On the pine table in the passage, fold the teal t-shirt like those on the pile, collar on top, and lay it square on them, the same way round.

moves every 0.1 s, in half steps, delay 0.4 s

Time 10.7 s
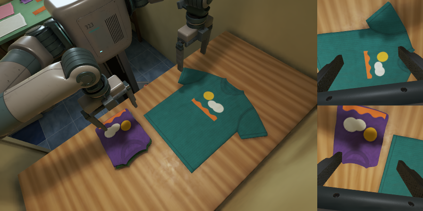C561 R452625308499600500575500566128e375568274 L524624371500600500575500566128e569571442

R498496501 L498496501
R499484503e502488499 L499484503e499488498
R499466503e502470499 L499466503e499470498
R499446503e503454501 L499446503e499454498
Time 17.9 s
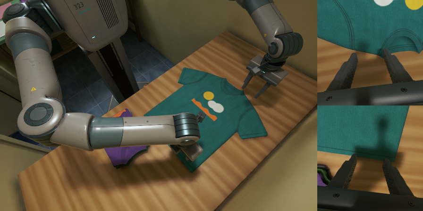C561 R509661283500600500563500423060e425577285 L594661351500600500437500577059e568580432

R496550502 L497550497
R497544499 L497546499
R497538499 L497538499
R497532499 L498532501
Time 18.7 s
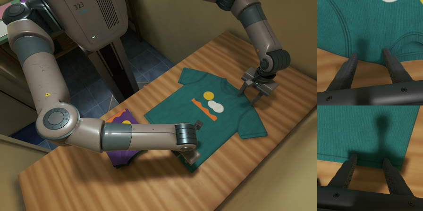C561 R509678282500600500563500423060e427586287 L594678350500600500437499577059e566588428

hold
hold
hold
R496508502500500500492 L498506501500500500492
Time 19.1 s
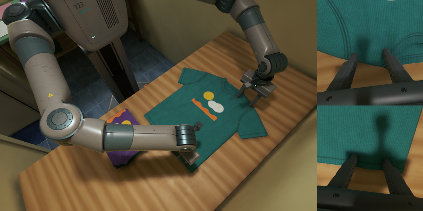C561 R509681283500600500563500423060e427589287 L594681350500600500437500577059e566590428

L498504501
R496506502
hold
R496506502500500500493 L496504502500500500493
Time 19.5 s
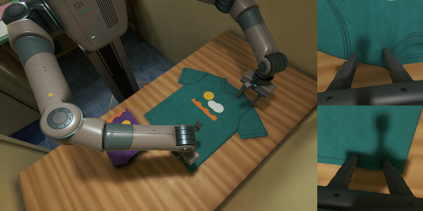C561 R509681283500600500563500423059e427589288 L594681350500600500437500577059e565591427

L496502502
hold
hold
R497504499500500500492 L498502501500500500492
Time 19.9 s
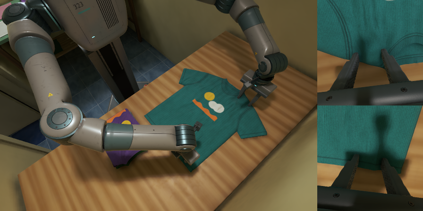C561 R509681283500600500563500423045e427589287 L594681350500600500437500577045e565591427

hold
R497504499500500500492 L498502501500500500492
hold
R496506502500500500493 L496502502501500497493
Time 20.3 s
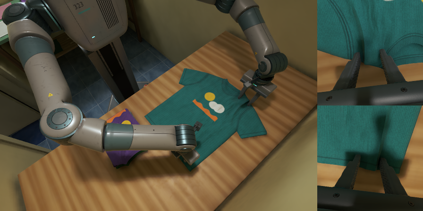C561 R509681283500600500563500423037e427589287 L594681350500600500437500577037e565591427

hold
hold
L498502501500500500500
hold
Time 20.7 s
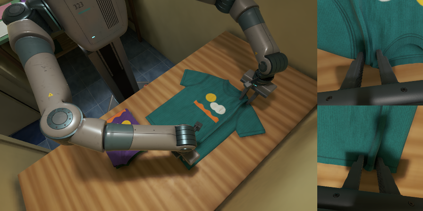C561 R509681282500600500563500423022e427589287 L594681350499600500437500578022e565591427

R496504502500500500492 L498502501500500500492
hold
hold
hold
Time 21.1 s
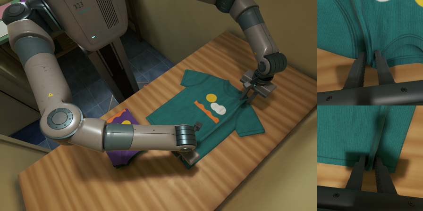C561 R509681282500600500563500423023e427589287 L594681350500600500437500577022e566590428

R496506502500500500494 L498502501500500500494
hold
hold
hold
R496506500500500500495 L498502501500500500495
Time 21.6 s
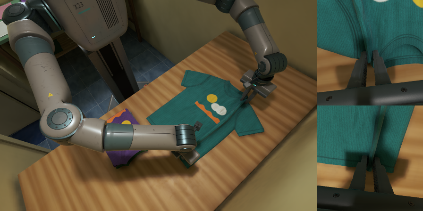C561 R509681283500600500563500423008e427589287 L594681350500600500437500577007e566590428

hold
hold
hold
hold
hold
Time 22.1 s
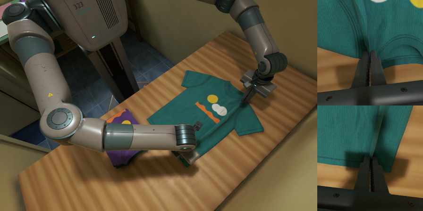C561 R509681282500600500564499423004e427589287 L594681350500600500437500577005e566591428

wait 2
R496494502 L498492501
R496484502 L498482501
R496472500 L498470501
R496462500 L497460503
R496456502 L497454503
R496452502 L499452503e504470494
R498450501 L498448501e503474492
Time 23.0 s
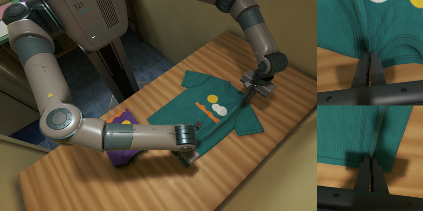C561 R509680283500600500564500423004e427588287 L594680350500600500437500577005e566590428

R497448499 L498446501e503474492
R500444500 L500442500e502476495
R499438498 L500440500
R497436499 L500436500
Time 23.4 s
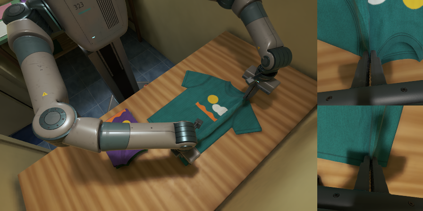C561 R509673283500600499564499423004e426584286 L594673350500600499437500577005e567586429

R499434498e504460500 L500434500
R499432498 L502432499499500498500
R503430497497500499500 L504430498
R505428496497500497500 L504428500497500497500
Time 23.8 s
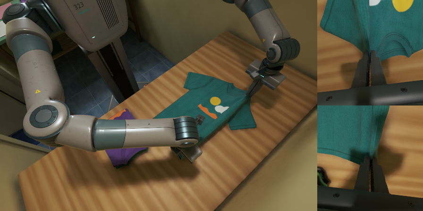C561 R509664282500600500564500423004e425579285 L594664350500600500437500577005e568581430

R506426495494502496500 L505424498496500495500
R506424495493502494500 L505424498493500494500
R508424494492500493500 L507422497492500493500
R510424493492500493500 L509422496492500493500
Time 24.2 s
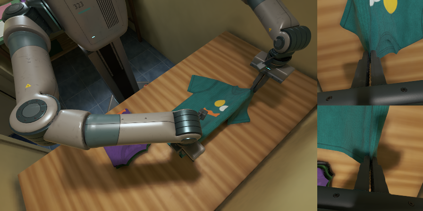C561 R510653282500600499564499423004e425572284 L595653350501600499437501577005e568575431

R511422491492500493500 L511420495492500493500
R512422492490500493500 L510422493490500493500
R511422491490500492500 L510422493490500493500
R512424492490500492500 L510422493490500492500
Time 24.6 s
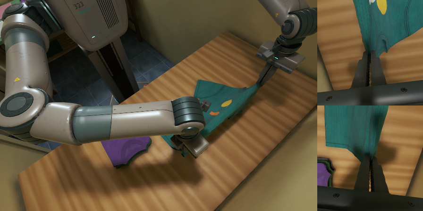C561 R512641281503600496563494423004e424565284 L597641349503600496437505577004e569570434

R511422491490500493500 L510422493492500493500
R513424490490500493500 L509424491492500493500
R512426488493500494500 L511426491492500493500
R512430488492500493500 L512428488492500493500
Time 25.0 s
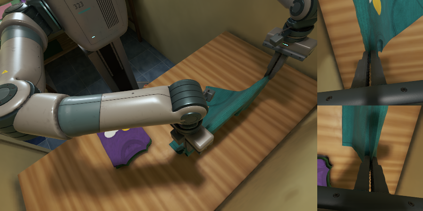C561 R514628279508599491563488423004e423557284 L599628348507599490437512577004e570564437

R511430486492500493500 L513428490492500493500
R512432488492500493500 L512432488493500494500
R511434486493500494500 L512434488493500494500
R511438486493500494500 L511438486493500494500
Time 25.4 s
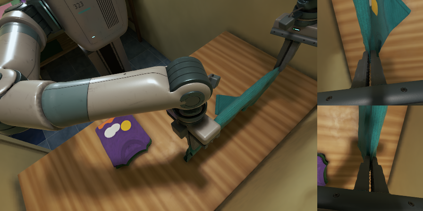C561 R517615278512598485562481424004e423551285 L601615347512598486438518576004e569559438

R513440485491500495500 L513438485492500493500
R513444485491500495500 L513442485
R512446488493500494500 L511444486495500494500
R510448489493500494500 L512448488495500494500
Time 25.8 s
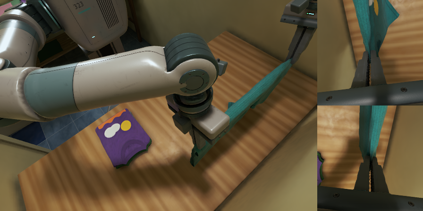C561 R519604276515597482561476425004e424545287 L604604345515597481438524575004e569554437

R509452487 L510452489495500494500
R508456490494500496500 L510456489496500495500
R508460490496500495500 L508458490494500496500
R507464492494500496500 L507462490496500495500
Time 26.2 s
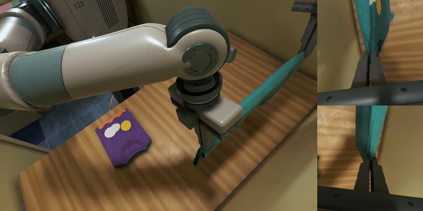C561 R522594273518596478561471426004e425540289 L607594342518596478439528574004e568550435

R505470491496500495500 L506468493496500495500
R502478495 L502478495
hold
hold
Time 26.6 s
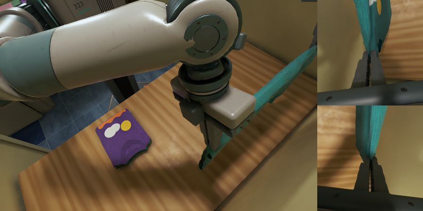C561 R524587271520595475560468427004e426537291 L609587340520595475440532573004e567547434

hold
hold
hold
hold
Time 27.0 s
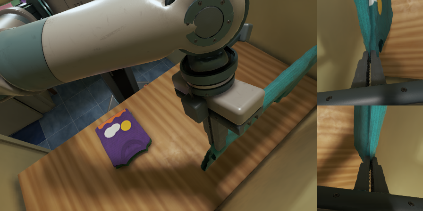C561 R526583270522594473560466427004e427535292 L610583339522594474441534573004e566545433

hold
hold
hold
hold
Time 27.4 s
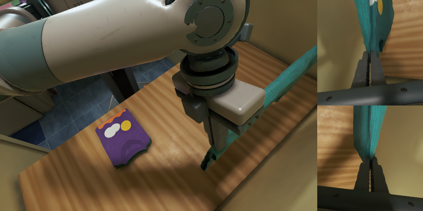C561 R526583270522594473560466427004e427535292 L610583339522594474441534573004e566545433

hold
R506500489 L504498489
R513502476 L513500476
R520506467 L519504465
R520508462 L520508462
R517510466 L517510466
R513512470 L514510474
R507514481 L507512481
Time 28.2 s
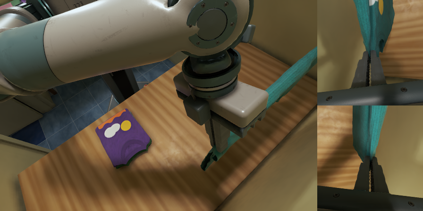C561 R527583268522594474560466427004e428536292 L611583338522594474440534573004e565545431

R500518489 L500516491
R491522500 L491524500
R482530508 L484530509
R473538519 L475538518
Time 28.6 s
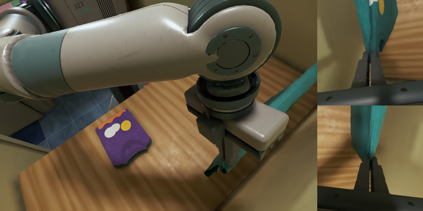C561 R531585262522594474560466427004e433538295 L615585331521594474440534573004e563545422

R469544527 L470542527
R466548531 L466548531e517522547
R467548533e471518480 L466548535e519524546
R467548533 L466548535e515524544
